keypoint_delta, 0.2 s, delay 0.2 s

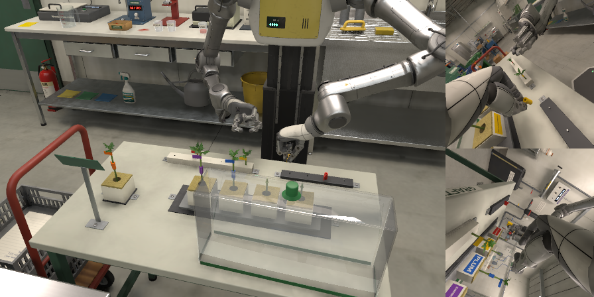R 64 630 1103, -9 15 -98, 99 -5 -10, 9, tips 17 33 122, 18 69 124, 7 47 80, -11 43 71. L 191 671 996, -9 99 4, 91 10 -39, 0, tips 17 -40 135, 19 -54 135, 7 -47 70, -11 -45 61. Base. Camera 776, -1 54 84, 100 3 0

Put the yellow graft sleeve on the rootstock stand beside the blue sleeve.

R504591516505497498496497499t501501500i500500500m499500500r500500500 L463453424499501500496501489t502487496i501506497m500499499r500500499 B500500500
